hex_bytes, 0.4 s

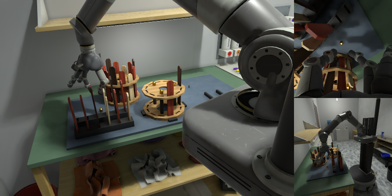R -257 389 864, -1 100 3, -88 -2 47, 34, tips 0 -30 176, 30 125 157, 0 27 178, -30 123 158. Base. Camera 521, -3 46 89, 100 6 0

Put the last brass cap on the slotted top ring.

7D57C9B2485A84E7E5C66800800800800800800800800800800800800800800800
